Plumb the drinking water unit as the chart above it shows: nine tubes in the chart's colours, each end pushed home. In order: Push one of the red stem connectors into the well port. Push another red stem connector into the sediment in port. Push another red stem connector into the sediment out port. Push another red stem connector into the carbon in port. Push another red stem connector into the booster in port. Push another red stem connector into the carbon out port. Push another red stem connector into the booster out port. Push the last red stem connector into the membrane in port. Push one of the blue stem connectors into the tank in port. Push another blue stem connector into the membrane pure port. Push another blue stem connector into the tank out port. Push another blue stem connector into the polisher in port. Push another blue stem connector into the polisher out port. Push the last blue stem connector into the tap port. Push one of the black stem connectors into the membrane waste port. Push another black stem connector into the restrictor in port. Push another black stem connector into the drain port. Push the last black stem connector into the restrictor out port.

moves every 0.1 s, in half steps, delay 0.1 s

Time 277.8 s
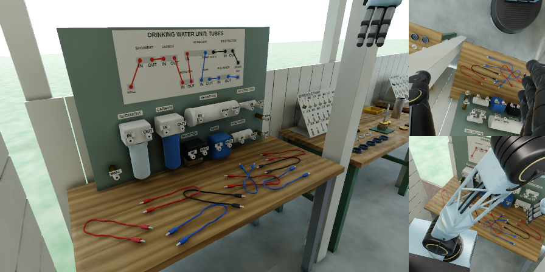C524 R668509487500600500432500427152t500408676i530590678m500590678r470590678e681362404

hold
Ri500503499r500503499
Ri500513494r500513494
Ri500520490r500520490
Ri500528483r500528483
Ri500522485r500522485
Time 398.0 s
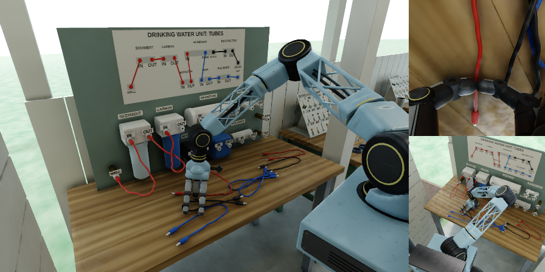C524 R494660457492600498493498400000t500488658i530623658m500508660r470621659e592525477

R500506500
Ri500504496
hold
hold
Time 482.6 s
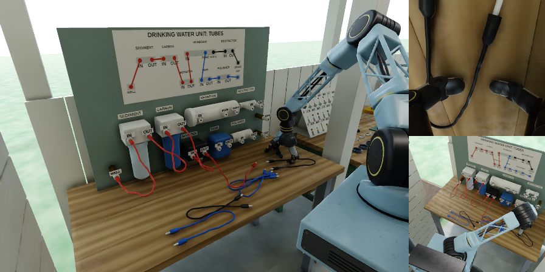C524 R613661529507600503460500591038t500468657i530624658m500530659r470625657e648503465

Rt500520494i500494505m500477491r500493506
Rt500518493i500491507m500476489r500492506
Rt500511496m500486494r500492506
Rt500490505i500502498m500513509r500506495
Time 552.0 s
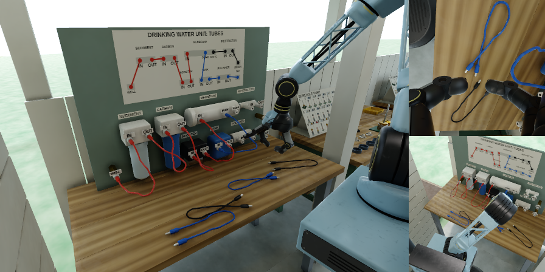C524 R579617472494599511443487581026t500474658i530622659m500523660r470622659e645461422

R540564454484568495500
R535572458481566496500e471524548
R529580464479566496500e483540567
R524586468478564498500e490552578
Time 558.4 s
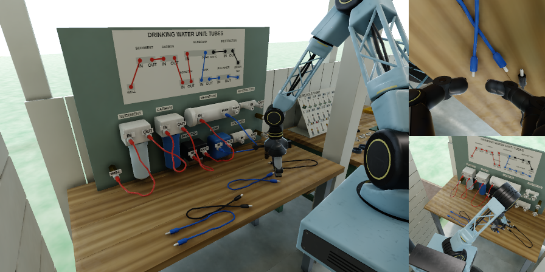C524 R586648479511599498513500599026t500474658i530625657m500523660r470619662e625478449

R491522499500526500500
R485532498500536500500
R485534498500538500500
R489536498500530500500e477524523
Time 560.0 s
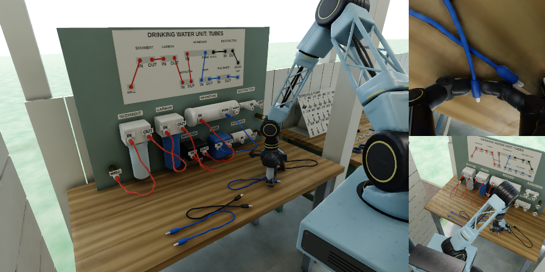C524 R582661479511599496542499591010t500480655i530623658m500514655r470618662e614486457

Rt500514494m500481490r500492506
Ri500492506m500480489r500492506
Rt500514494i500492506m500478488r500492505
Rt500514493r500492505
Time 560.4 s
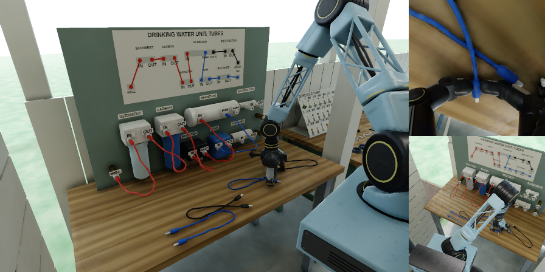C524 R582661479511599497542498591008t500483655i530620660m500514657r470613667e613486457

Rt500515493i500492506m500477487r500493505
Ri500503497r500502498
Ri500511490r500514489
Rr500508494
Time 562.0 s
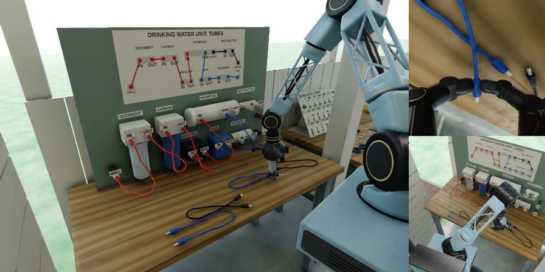C524 R584651481511599498532499595008t500483656i530627655m500514659r470623658e620481453

R537452543504438500500e558478470
R538462549506434501500e561486476
R537468551508434502500e565492478
R531474554509434505500
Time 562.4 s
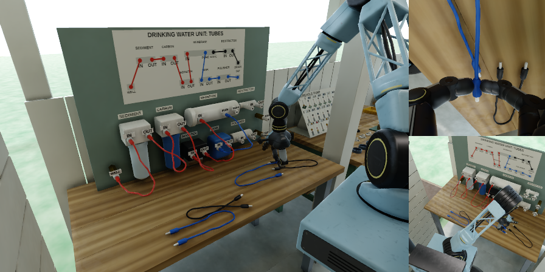C524 R591641491509599506487495599008t500483656i530627655m500514659r470624658e631476446

R521480557509434505500
R507486565510434506500
R494492571512434507500e565530512
R484500577514434511500
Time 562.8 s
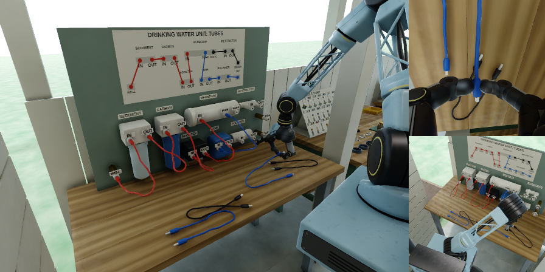C524 R594637505499599516439486578008t500483656i530627655m500514659r470624658e648479445

R472508581514436515500
R461514579513442517500
R453516574511448516500e576590541
R450516563511452516500e576600541
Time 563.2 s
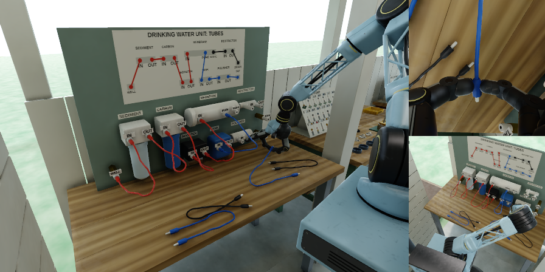C524 R587639519483597520417475549008t500483656i530627655m500514659r470624658e660489450

R447514552509452517500e571606538
R446514542506450518500e551598536
R440510526504448516500
R433508511502446515500
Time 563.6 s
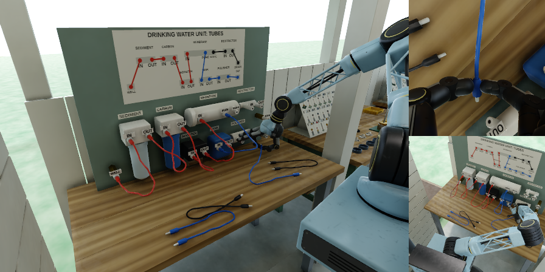C524 R576642529466593515408464517008t500483656i530627655m500514659r470624658e673509458

R429504490499444513500
R421500468497440512500
R413496454495438511500e493596538
R410496455495440509500e472586542
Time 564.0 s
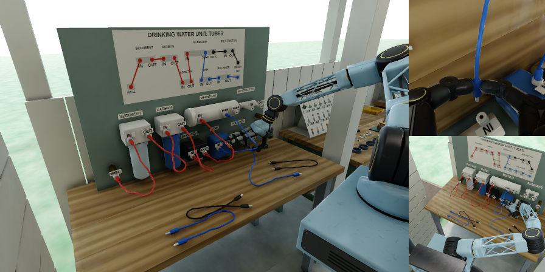C524 R559642524455589495414455475008t500483656i530627655m500514659r470624658e677535467

R421496476496454507500e459568541
R438498502495472504500e453548535
R462498517499488502500e465528523
R483500513500496500500e482510510
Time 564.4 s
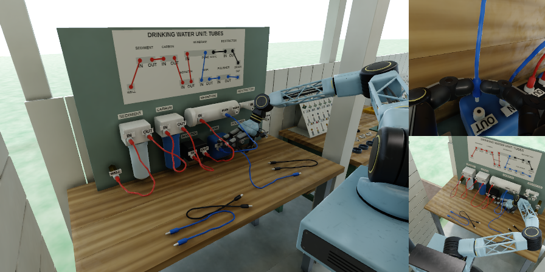C524 R546641523455588483424452457008t500483656i530627655m500514659r470624658e669545474

hold
hold
hold
hold
R500500500
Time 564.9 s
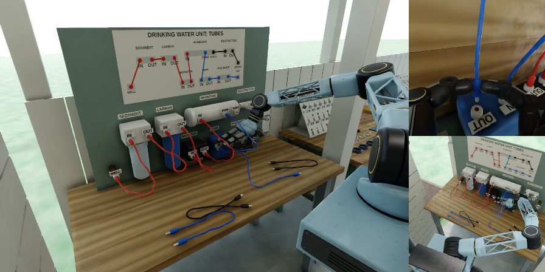C524 R545641523455588483424452456008t500483656i530627655m500514659r470624658e668545474

R496500507499500497500
R489500519500498493500
R484498526499498490500
R484500523500498493500
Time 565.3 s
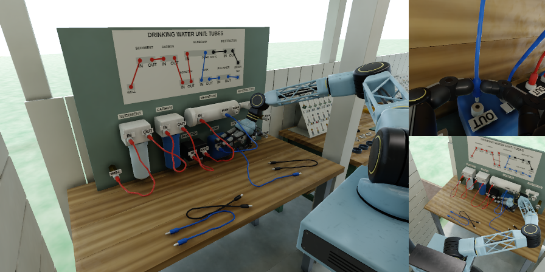C524 R544641525458589482423454456008t500483656i530627655m500514659r470624658e666545475

R489498519
R492500514501500498500
R494498510
R494500506
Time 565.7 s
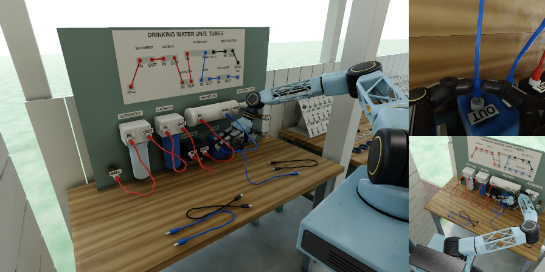C524 R542641529460590482422456456008t500484656i530627655m500515659r470624658e659544478

hold
hold
hold
R497498505503500502500
R492498509505500503500
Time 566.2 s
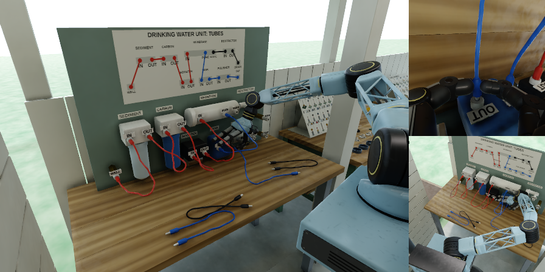C524 R542641529460590482422456456008t500484656i530627655m500515659r470624658e659544478

R490498513
R489498514502500501500
R490498517503502502500
R489500519
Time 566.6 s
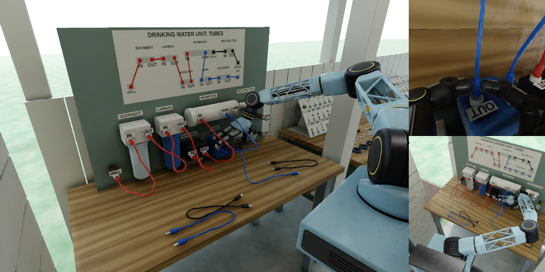C524 R540641531459590484422456455007t500484656i530627655m500514659r470624658e659545478

hold
hold
R498500503
R502500497e505502499
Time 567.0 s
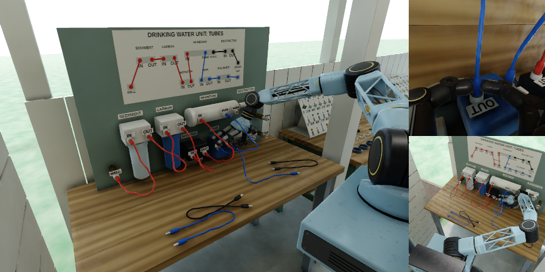C524 R540641532458590485422456455007t500484656i530627655m500515659r470624658e659544478

R502500497e505504499
Re503502499
hold
R501500498
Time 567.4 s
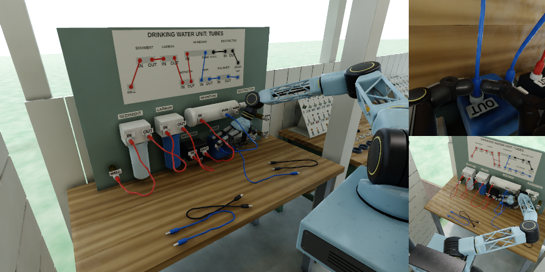C524 R540641532458590486422456455007t500484656i530627655m500515659r470624658e659545478

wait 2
Rt500507496m500487493r500501499
Rt500499500m500499500r500501500
Rm500500501r500499500
Rt500499500m500501500r500500501
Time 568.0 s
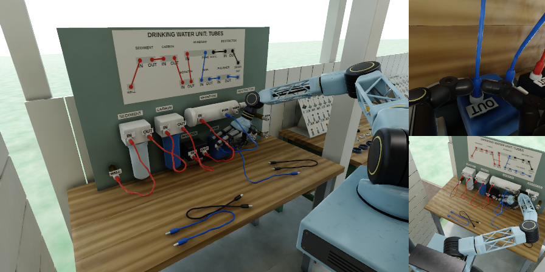C524 R540641532458590485422456455010t500483657i530627655m500516660r470623659e659545478

Rt500499500r500500501
Rt500499500m500501499r500501500
Rt500495500m500504499
Rt500491502i500499501m500507500r500501499
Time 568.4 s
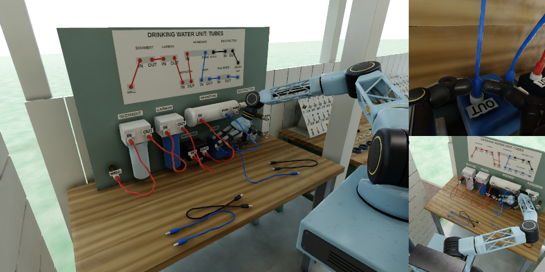C524 R540641531458590485422456455012t500482656i530627655m500517660r470623658e659545478

R498500499t500492501i500498502m500507500
Rt500496501m500504501
Rm500501500
hold
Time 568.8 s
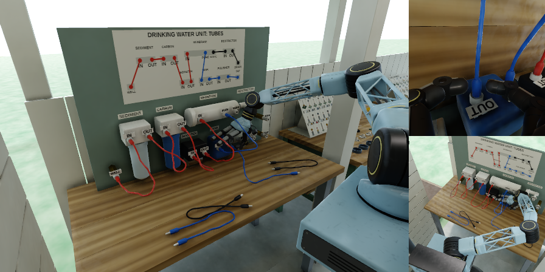C524 R540641531458590486422456455026t500474657i530625656m500524660r470624657e659545478

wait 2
R520484486
R541468471501506498500e546464474
R568464457503522495500e565430455
R581478451505536491500e566406442
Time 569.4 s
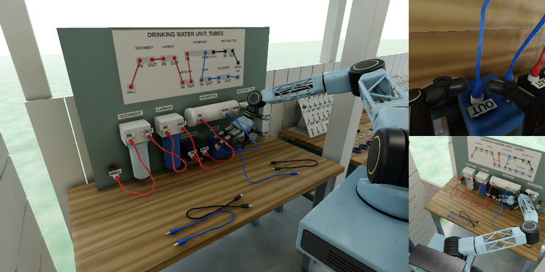C524 R545637528458590488421457457026t500474658i530625656m500524660r470624657e667537473

R582496454505546489500e543390440
R574506458503552488500e514388446
R567514463502554485500e487386452
R568514464502554485500
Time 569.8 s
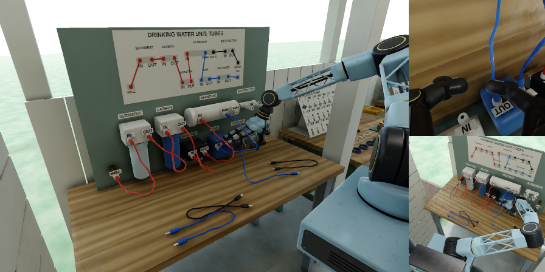C524 R561637519464593503408465485026t500474658i530625656m500524660r470624657e671514462

R570514465500554484500
R573512465498558485500
R574510463498560485500
R580506460496562484500e423410461
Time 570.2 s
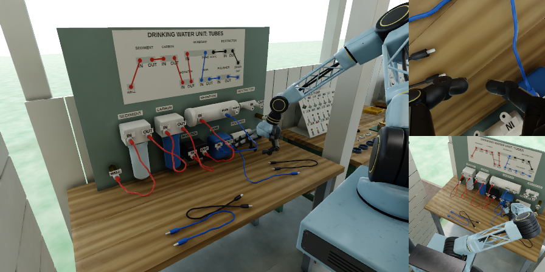C524 R576640512478596515406475523026t500474658i530625656m500524660r470624657e659492453

R585506456493566481500e430428465
R590506456490570482500e443446470
R591504454490570482500e457458474
R592504453487568483500
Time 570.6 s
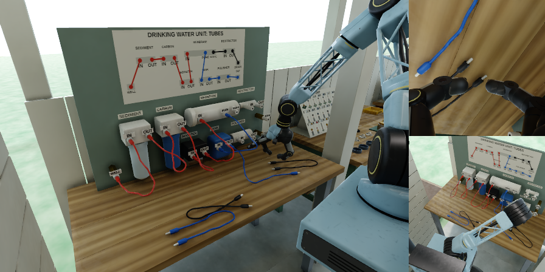C524 R592641505494598517422485560026t500474658i530625656m500524660r470624657e650482447

R590508456485566486500
R573522465487552490500
R549536476490534494500
R524536487493518496500
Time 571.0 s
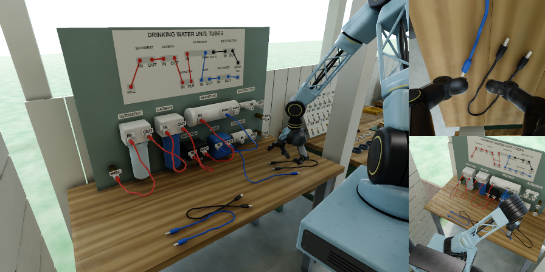C524 R610643496508599508455497589026t500474658i530625656m500524660r470624657e647477444

hold
hold
hold
R502500501
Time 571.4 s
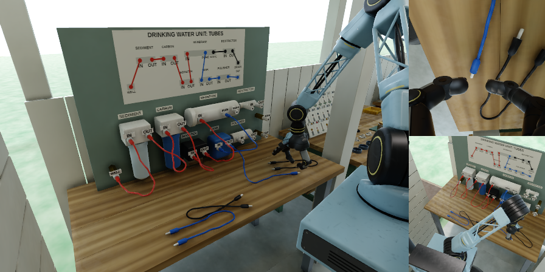C524 R613648494510599504462500593026t500474658i530625656m500524660r470624657e646480447

R500504500500504500500
R494516499500518500500e490512513
R486530496500530500500e478520524
R486544496500532500500e472526535
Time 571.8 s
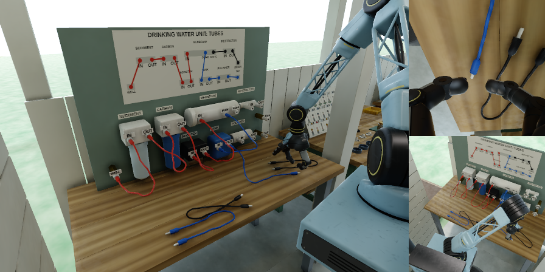C524 R612650494511599503470500595026t500474658i530625656m500524660r470624657e644482449

R489548495500526500500e471528536
R495546497501516498500e476528532
R497536498e483524525
R498520499e490512513
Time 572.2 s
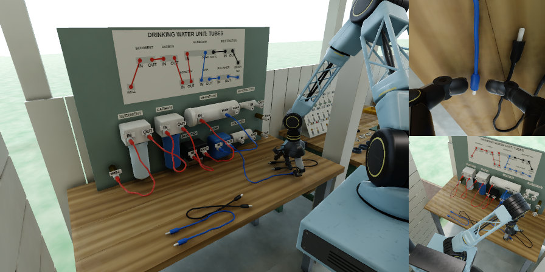C524 R611659493512599502485500599026t500474658i530626656m500524660r470624657e640487456

Ri500498502e497504505
hold
Ri500498502
hold
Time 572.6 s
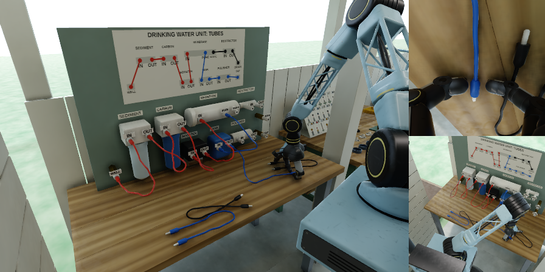C524 R610660493512599502485500599026t500474658i530626656m500524660r470624657e639488456

Rt500504500i500499501m500497500
Rt500505500m500495500
hold
Rt500503500m500495500
Rt500503500m500495500
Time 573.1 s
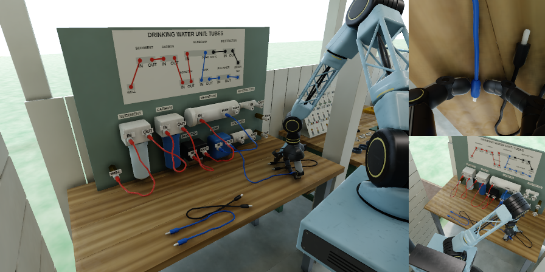C524 R610660493512599502485500599017t500479658i530626656m500519660r470624657e639488456

Rt500503500
Rt500503500m500495500
Rt500502499i500498502m500495498r500499501
Rt500508495i500494505m500486492r500496504
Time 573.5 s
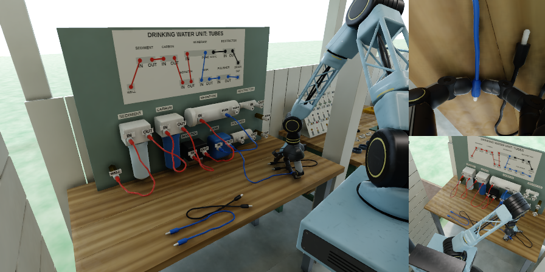C524 R610660493512599502485500599011t500481658i530626656m500515660r470624657e639488456

Rt500513491i500493506m500478485r500493506
Rt500516490i500493506m500475483r500491507
Ri500492506m500475485r500491507
Ri500492506r500492506
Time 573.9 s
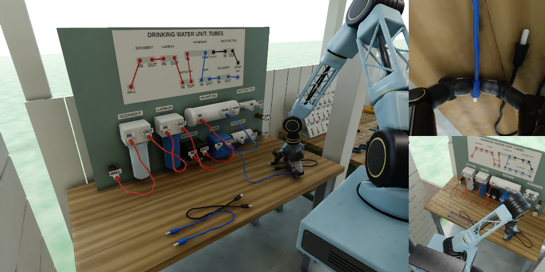C524 R610660494512599503485499599008t500482657i530620661m500513658r470616664e639488456

Rt500516491i500492506r500493505
R499504497i500492506m500475484r500493505
Ri500507494r500506495
Ri500514488r500506495
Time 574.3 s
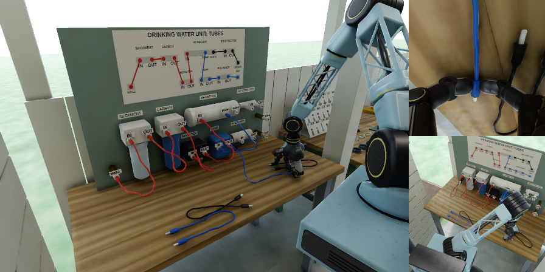C524 R610660494512599504485498599008t500482657i530616664m500513659r470613667e638487456

hold
Ri500509491r500506495
Ri500500499
Rr500506495
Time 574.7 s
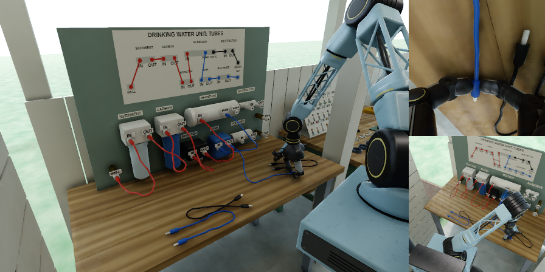C524 R610660493512599503485499599008t500482657i530628654m500513659r470618663e638487456

Ri500502498r500506495
hold
hold
hold
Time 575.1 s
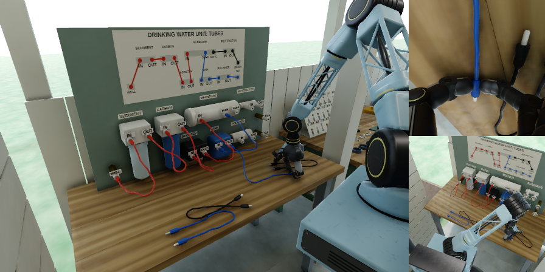C524 R610661493512599502485500599008t500482657i530627654m500513659r470623659e639488457

R499470502500498500500
R494444506502492501500
R478436517506472501500
R464452529510450503500
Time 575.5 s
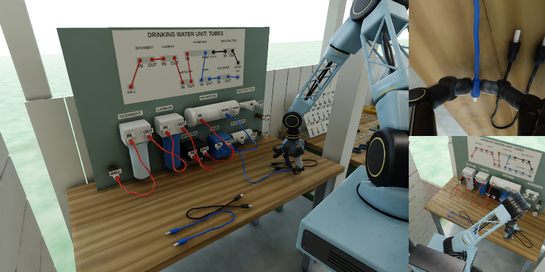C524 R609652495511599505477498597008t500482657i530628654m500513659r470624658e640482451

R452474541513436506500e505490489
R451492543515432507500e511506502
R450500544514430508500
R450498547513430510500
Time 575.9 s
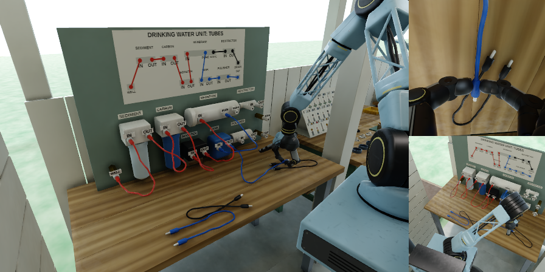C524 R600649502503599516441489580008t500482657i530628654m500513659r470624658e641481450

R451492545512432512500
R452490544509436512500e570540512
R457492540506440513500e589556514
R460490539506444513500e601568514
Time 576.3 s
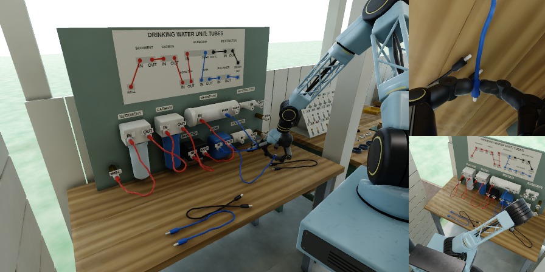C524 R589647511488597520412480543008t500482657i530628654m500513659r470624658e650487452

R461490537505446515500
R462490536503448514500
R465490535501448514500
R464488532501446514500
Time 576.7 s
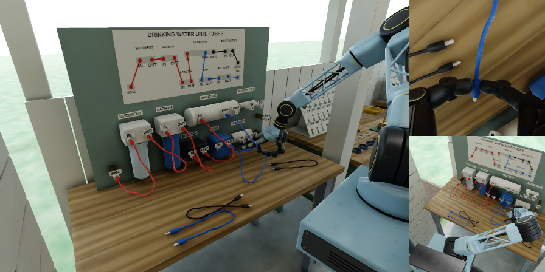C524 R580645519471595514405470502008t500482657i530628654m500513659r470624658e673507457

R465490530500446516500e574624521
R462490531498446515500e552626527
R457492537496446514500e525628536
R451492545496444514500e494620545
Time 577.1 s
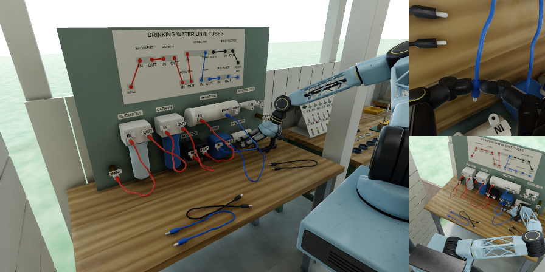C524 R572642526459591499414461467008t500482657i530628654m500513659r470624658e684532462

R452494548497458510500e470590545
R459496548497476505500
R474498531499490502500
R490500513
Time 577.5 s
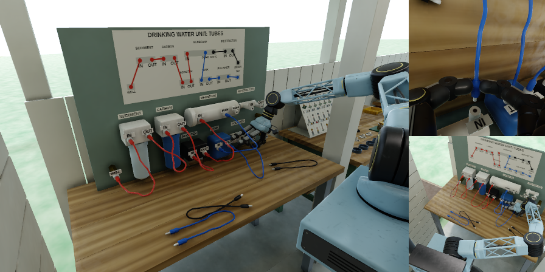C524 R564641534456589488425456451008t500482657i530628654m500513659r470624658e679545469

R497500501
hold
hold
hold
